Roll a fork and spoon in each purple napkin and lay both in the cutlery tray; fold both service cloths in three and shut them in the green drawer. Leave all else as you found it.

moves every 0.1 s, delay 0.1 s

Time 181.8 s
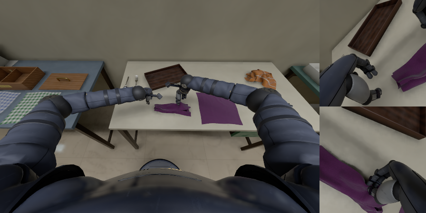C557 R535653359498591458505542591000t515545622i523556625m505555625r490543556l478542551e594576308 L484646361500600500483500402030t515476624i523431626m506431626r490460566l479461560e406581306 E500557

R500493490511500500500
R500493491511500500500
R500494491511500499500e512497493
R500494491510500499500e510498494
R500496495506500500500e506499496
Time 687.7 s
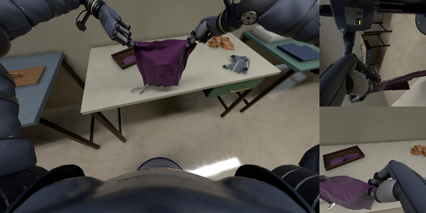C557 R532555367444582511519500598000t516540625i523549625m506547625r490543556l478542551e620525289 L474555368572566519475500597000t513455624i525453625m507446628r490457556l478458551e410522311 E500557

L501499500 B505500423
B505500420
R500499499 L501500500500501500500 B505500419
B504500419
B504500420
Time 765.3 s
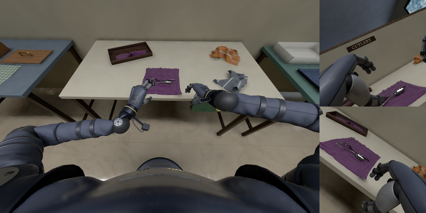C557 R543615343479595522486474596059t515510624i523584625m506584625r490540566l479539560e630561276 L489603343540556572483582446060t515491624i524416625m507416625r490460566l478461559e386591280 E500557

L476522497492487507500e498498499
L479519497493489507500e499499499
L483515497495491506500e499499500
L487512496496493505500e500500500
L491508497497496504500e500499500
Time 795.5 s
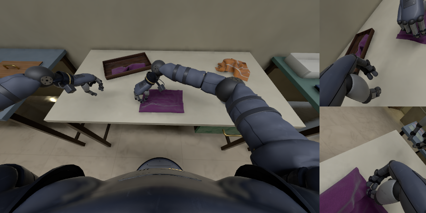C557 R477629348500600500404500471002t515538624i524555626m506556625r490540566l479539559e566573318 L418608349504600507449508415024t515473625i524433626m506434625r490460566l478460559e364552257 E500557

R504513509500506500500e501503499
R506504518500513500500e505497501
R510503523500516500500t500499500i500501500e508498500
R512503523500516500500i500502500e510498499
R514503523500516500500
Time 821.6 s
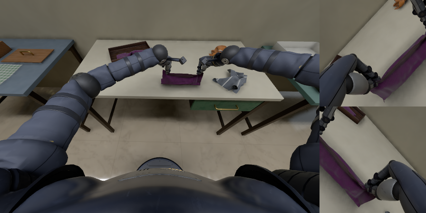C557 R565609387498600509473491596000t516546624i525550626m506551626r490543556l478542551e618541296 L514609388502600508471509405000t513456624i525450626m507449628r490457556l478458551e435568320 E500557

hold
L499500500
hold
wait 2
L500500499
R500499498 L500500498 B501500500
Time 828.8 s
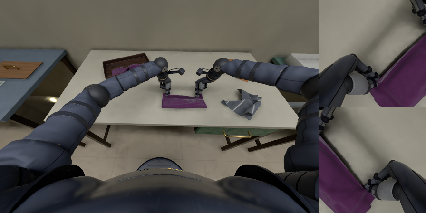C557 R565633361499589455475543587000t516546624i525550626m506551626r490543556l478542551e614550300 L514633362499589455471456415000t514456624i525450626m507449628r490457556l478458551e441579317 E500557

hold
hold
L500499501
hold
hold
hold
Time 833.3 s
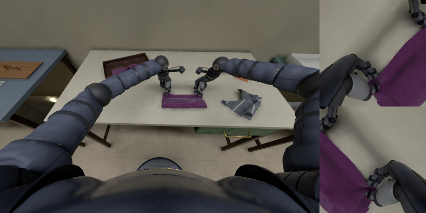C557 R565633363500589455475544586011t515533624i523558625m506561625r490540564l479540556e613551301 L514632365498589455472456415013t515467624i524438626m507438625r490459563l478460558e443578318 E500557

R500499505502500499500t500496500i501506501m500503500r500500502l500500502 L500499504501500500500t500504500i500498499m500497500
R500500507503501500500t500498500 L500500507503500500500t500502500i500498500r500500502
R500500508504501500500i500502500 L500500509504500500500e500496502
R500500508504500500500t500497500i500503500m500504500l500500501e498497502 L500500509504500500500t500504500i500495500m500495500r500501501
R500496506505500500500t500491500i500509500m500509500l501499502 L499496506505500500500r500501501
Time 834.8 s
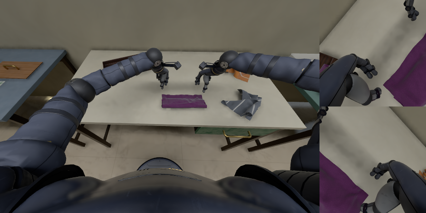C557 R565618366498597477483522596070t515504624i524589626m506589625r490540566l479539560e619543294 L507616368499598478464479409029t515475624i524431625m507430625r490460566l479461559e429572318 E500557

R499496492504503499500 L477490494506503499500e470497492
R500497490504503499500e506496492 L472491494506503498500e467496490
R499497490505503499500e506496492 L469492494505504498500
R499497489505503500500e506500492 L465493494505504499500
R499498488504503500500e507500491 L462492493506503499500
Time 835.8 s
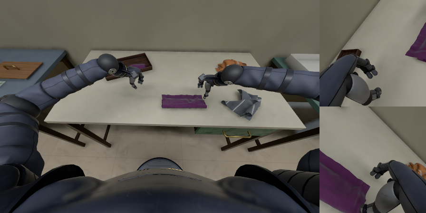C557 R565616354499600496495504600071t515503624i524590626m506590625r490540566l479539560e627543284 L468609362503600501451502413029t515475624i524431625m507430625r490460566l479461559e390570298 E500557

R499500486504503500500 L453498492505503499500
R499500492 L471499495
L491500499501500500500
R501501501
hold
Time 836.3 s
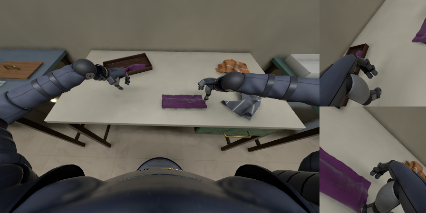C557 R564616350500600500498500600072t515503624i524590626m506590625r490540566l479539560e629545281 L452608360504600508449509415029t515475624i524431625m507430625r490460566l479461559e376566283 E500557

hold
hold
R499499499 L500500499
L500500499
hold
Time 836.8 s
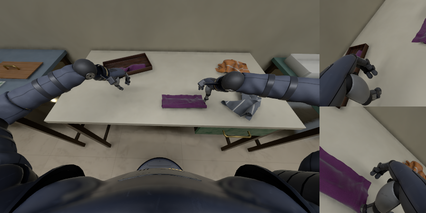C557 R564616350500600500498500600072t515503624i524590626m506590625r490540566l479539560e629545281 L452608359504600508449509415029t515475624i524431625m507430625r490460566l479461559e376566283 E500557

hold
R508497499501498500500t500505500i500497500m500496500 L523500496499498500500t500506500i500495500m500495500
R516495499501497500500t500513500i500489500m500488500 L545501493499495500500t500514500i500486500m500487500
R521495500501496500500i500489500m500488500 L554501493499494500500t500521500i500479500m500480500e529513534
R522495500501496500500t500511500i500489500m500490500e509498480 L555501493499494500500t500519500i500482500m500482500e533511535
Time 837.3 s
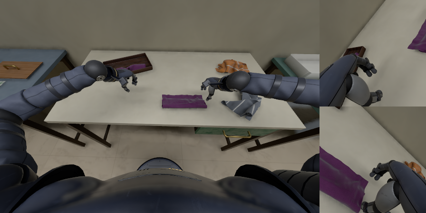C557 R569614350500600501495499600056t515511624i524583626m506582626r490540566l479539560e631544277 L464608357504600507453508412048t515484624i524421625m507421625r490460566l479461559e381569289 E500557

R521494500501495500500t500503500i500495500 L553502493499494501500t500512500
R520493500501495500500t500502500i500496500m500497500 L551503493499493501500
R521494499501495501500 L551504493499493500500
R523494499502495501500t501509499i499494499m500495499r500501498l500500498 L552504493499493500500
R525493499502495500500t500502500i500498500m500499500r500500499l500500499 L551505493499493501500
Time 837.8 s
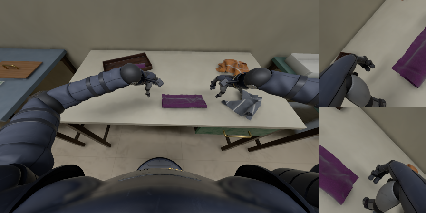C557 R580610350499600503486497599041t515518624i524574626m506574625r490540566l479539560e636544266 L494609353503600505465505407078t515500624i524407625m507407625r490460566l479461559e403576306 E500557

R525493499502494500500i500501500m500501500l500500501 L548506493499492501500e550506519
R525493500502494500500i500503500r500500501l500500501 L544506494499492500500e547504514
R524493499501495500500 L540507494499492500500e545505510
R524493499501495500500 L535508495499493500500
R525493500502494500500 L532507496499493500500
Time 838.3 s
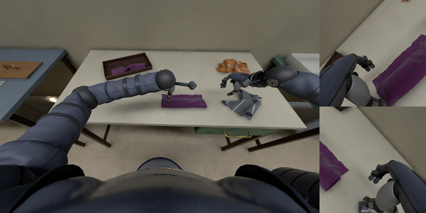C557 R594606349498600506475494597039t515520624i524574625m506574625r490540566l479539560e639545254 L518613350501600503479503402078t515500624i524407625m507407625r490460566l479461559e431579316 E500557

R524493500502494500500 L527507496499492501500
R520494499501495500500 L523508497500493501500
R512496499 L520510498500495500500
L518511499500496499500
R499500500500500500500 L516512499500496499500e517496500
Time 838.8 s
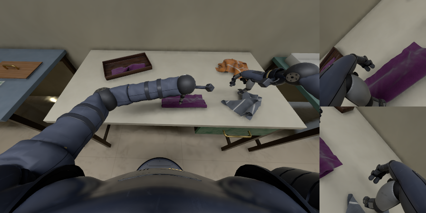C557 R604603349497600508468491594039t515520624i524574625m506574625r490540566l479539560e639547248 L532618348500600501491501400078t515500624i524407625m507407625r490460566l479461559e449582316 E500557

L513513498500496500500e514490503
L509513499500497500500e510490503
R500500500 L506513499500497500500e507491503
L503513500
L501513500
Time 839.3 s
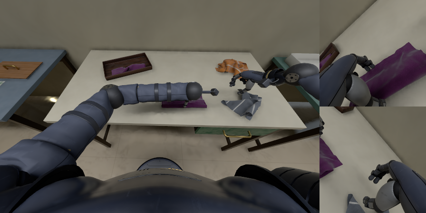C557 R604604349497600508468491594039t515520624i524574625m506574625r490540566l479539560e639547248 L538625348500600502498502400078t515500624i524407625m507407625r490460566l479461559e456579316 E500557

L499514499
L499514500
L499514500
L500513500
L500508500
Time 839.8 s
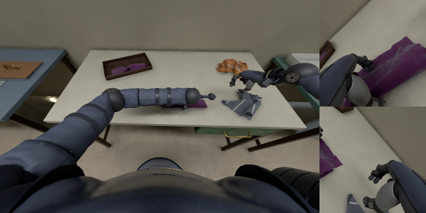C557 R604604349497600508468491594039t515520624i524574625m506574625r490540566l479539560e640547248 L538633347500600501498501400078t515500624i524407625m507407625r490460566l479461559e456582315 E500557

hold
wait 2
Lt500496500i500502500m500502500
L500500500501500500500t500490501i500505501m500504500r500500499l500500499
Lt500495500i500505500m500505500r500500501l500501500
Lt500494500r500500499
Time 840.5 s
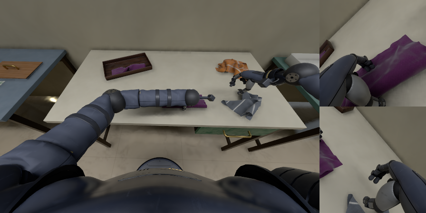C557 R604604349497600508468491594039t515520624i524574625m506574625r490540566l479539560e639547248 L538634347500600502498502400072t515496624i524409625m507409625r490460566l479461559e456583314 E500557

L499500499t500499500m500503500r500500501l500500501
L499500499501500500500t500497500i500502500
Lt500489499i500506500m500506499r500499498l500499498
Lt501481498i499510500m500510499r500500497l501500497
L500500500501500500500t501480497i499511499m499511498r500500497l501500497
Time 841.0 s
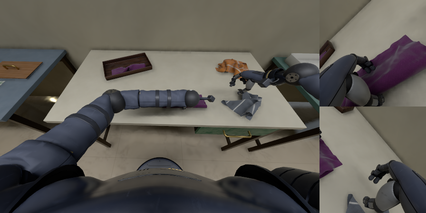C557 R604604349497600508468491594039t515520624i524574625m506574625r490540566l479539560e640547248 L538634347500600503498503400059t515489624i524415625m507414625r490460566l478461559e456583314 E500557

Lt501483497i499512499m499511499r500500497l501499497
Lt501488498i500510499m500510499r500500497l501500498
Lt500492498i500508499m500508499r500500497l500500498
L500500499501500500500t500496500i500506500m500506500r500500497l500500498
Lt500499501l500500498
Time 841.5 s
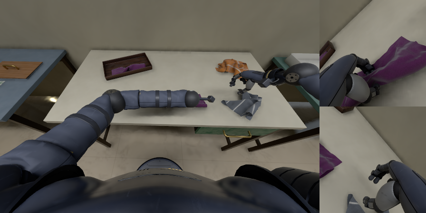C557 R604604349497600508468491594039t515520624i524574625m506574625r490540566l479539560e640547248 L538635347500600504498504400018t516465621i523432624m506431623r490460561l479460555e456583314 E500557

Lt499502501m500502501r500499497l500499498
L500499499501500500500t500500501i500502500m500502501l500499498
Lt500501501
Lt500499500i501502500m500502500r499498500l500499499
Lt500492498i500505499m500505499l500499500
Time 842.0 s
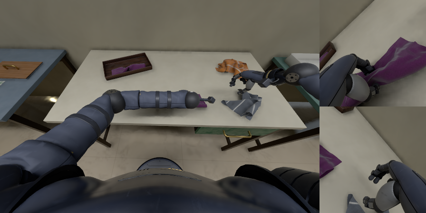C557 R604604349497600508468491594039t515520624i524574625m506574625r490540566l479539560e640547248 L538634347500600506498506400014t516465622i523436624m506435624r491459557l479459552e456583314 E500557

L500500500501500500500t501489497i500507499m500507498r499499500
Lt501488496i499507498m500507498r500499499
L499500499t501490496i499507498m500506498l500500499
L499500499501500500500m500506498
Lt501491497
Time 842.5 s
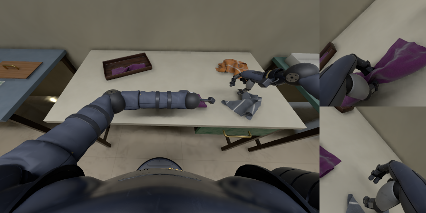C557 R604604349497600508468491594039t515520624i524574625m506574625r490540566l479539560e639547248 L538634347500600507498507400003t516458621i523440624m506440623r490457557l478458551e456584314 E500557

Li499507498
Lt501490497
L500500500501500500500t499503502i500499501m500500501r500503509l501503508
Lt500496499i500503499m500503499r500503507l501502506
Lt499502501i501500500m500500501r500502507l501501507
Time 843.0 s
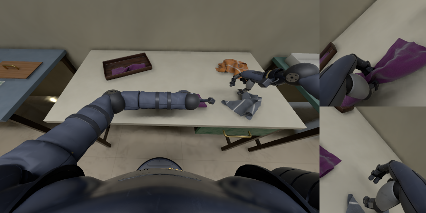C557 R604604349497600508468491594039t515520624i524574625m506574625r490540566l479539560e639547248 L538634347500600508498508400003t516459622i523440625m506441624r490458558l478460553e456584314 E500557

Lt500493498i500504499m500504499r500500501l500500501
Lt501486495i499508498m499507497r500500497l500500498
Lm499507497r500500497l501500497
Lm499508497r500500497
Lt501486495i499508497r500500497l501499498
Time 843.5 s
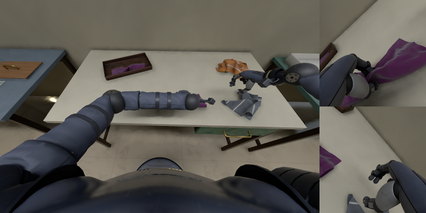C557 R604604349497600508468491594039t515520624i524574625m506574625r490540566l479539560e640547248 L538634347500600509498509400002t516458622i523441625m506442624r490460562l479461556e456584314 E500557

Ll500499498
Li499508497r500499497l500500498
Lt501485494i498509497m500508496l500500498
Lr500499498l500499498
L499498501500499500500
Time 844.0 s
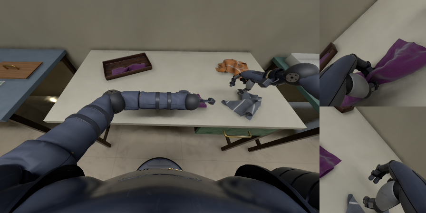C557 R604604349497600508468491594039t515520624i524574625m506574625r490540566l479539560e640547248 L538634347500600509498509400002t516458623i523441625m506442625r490459558l479460553e456584314 E500557

L499494501i499509497r500499499
L499492501500499500500l500499499e500494503
L499492502500498500500r499499499e501493503
L500491502r499499499
L500491502500499500500
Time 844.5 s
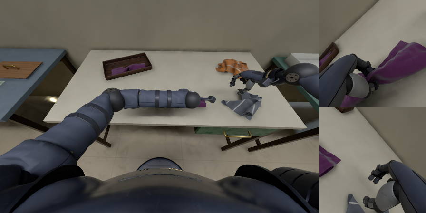C557 R604604349497600508468491594039t515520624i524574625m506574625r490540566l479539560e640547248 L537632347500600508500508400002t516459623i523442625m506442624r490458556l478458551e456582315 E500557

L499492502500499500500m499508497
L499492501500498500500r500499500
L499492501
L500492501501499500500m500508496
L499495501
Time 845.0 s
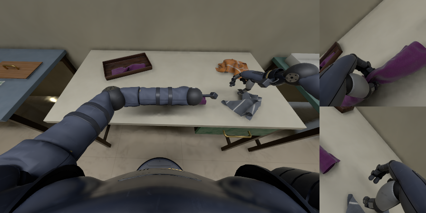C557 R604604349497600508468491594039t515520624i524574625m506574625r490540566l479539560e640547248 L537627348499600508503508400001t516459623i523442625m506443625r490457556l478458551e457580316 E500557

hold
L500499500
hold
hold
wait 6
L485498503500498500500
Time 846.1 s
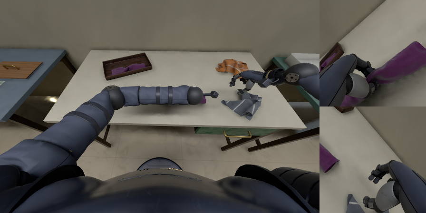C557 R604604349497600508468491594039t515520624i524574625m506574625r490540566l479539560e639547248 L537626349499600509503509400001t516459623i523442625m506443624r490457556l478458551e457580316 E500557

L470496505500497500500
L464496506500496499500e468499503
L464496505499496500500e469497502
L465496505499497500500e470497501
L466496505500497500500e470496500
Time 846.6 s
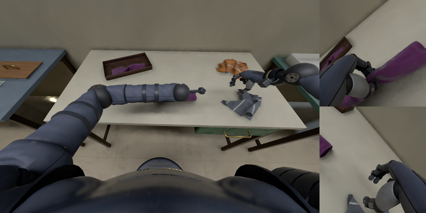C557 R604604349497600508468491594039t515520624i524574625m506574625r490540566l479539560e640547248 L521624351499600508509508401001t516459623i523442625m506443624r490457556l478458551e445579317 E500557

L466496505500496500500
L465496505500496500500
L465496505500496500500
L465496505500496501500
L466496505500496501500e472495494
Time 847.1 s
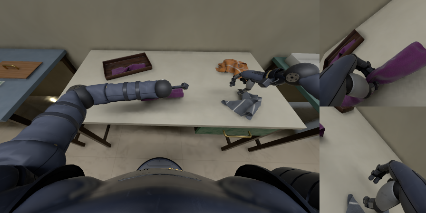C557 R604604349497600508468491594039t515520624i524574625m506574625r490540566l479539560e640547248 L502622354499600509516509402001t516459623i523442625m506443624r490457556l478458551e428578315 E500557

L466496506500496500500e472494493
L466496506500496500500e472493492
L465496505500497500500
L466496505500497500500
L468496505500496500500
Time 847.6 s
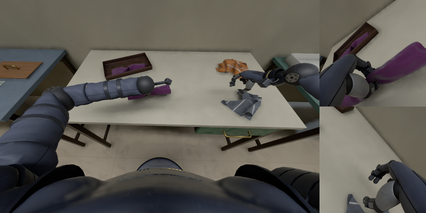C557 R604604349497600508468491594039t515520624i524574625m506574625r490540566l479539560e640547248 L482620358498600509523509403001t516459623i523442625m506443624r490457556l478458551e412575311 E500557

L481497503
L494499501
hold
hold
hold
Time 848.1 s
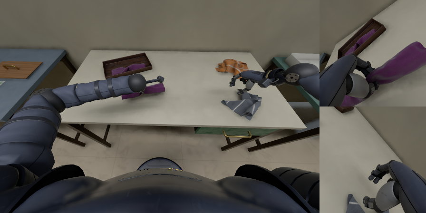C557 R604604349497600508468491594039t515520624i524574625m506574625r490540566l479539560e639547248 L476619359498600509526509404001t516459623i523442625m506443624r490457556l478458551e405574308 E500557

hold
hold
hold
hold
hold
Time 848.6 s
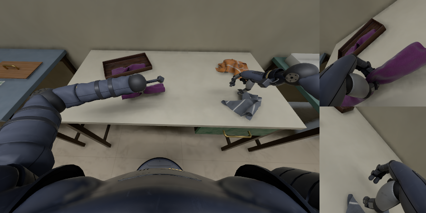C557 R604604349497600508468491594039t515520624i524574625m506574625r490540566l479539560e640547248 L476619359498600509526509404001t516459623i523442625m506443624r490457556l478458551e405574308 E500557

hold
hold
hold
B501500500
B502500500
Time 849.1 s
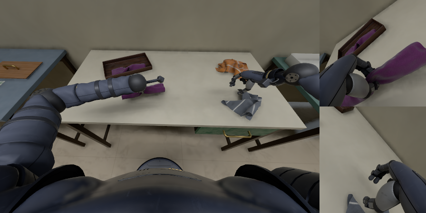C557 R604604349497600508468491594039t515520624i524574625m506574625r490540566l479539560e640547248 L476619359498600509526509404001t516459623i523442625m506443624r490457556l478458551e405574308 E500557

B503500500
L500500500 B505500500
B506500500
B507500500
B508500500
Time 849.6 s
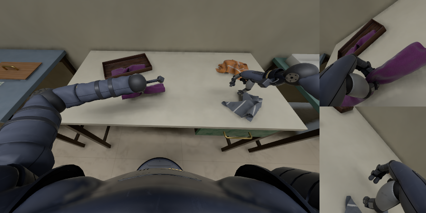C557 R604604349497600508468491594039t515520624i524574625m506574625r490540566l479539560e640547248 L476619359498600509526509404001t516459623i523442625m506443624r490457556l478458551e405574308 E500557

B509500500
B509500500
B510500501
B510500501
B510500500
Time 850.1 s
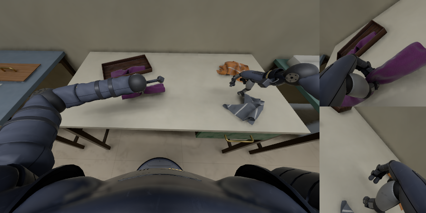C557 R604604349497600508468491594039t515520624i524574625m506574625r490540566l479539560e640547247 L476619359498600509526509404001t516459623i523442625m506443624r490457556l478458551e405574308 E500557

B510500500
B510500500
B509500500
B508500500
B507500500
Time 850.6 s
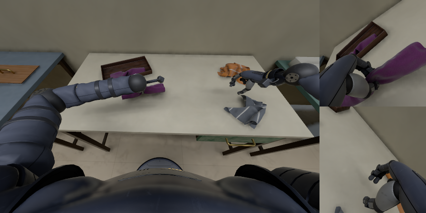C557 R604604349497600508468491594039t515520624i524574625m506574625r490540566l479539560e640547247 L476619359498600509526509404001t516459623i523442625m506443624r490457556l478458551e405574307 E500557

B506500500
B505500500
B504500500
B503500500
hold
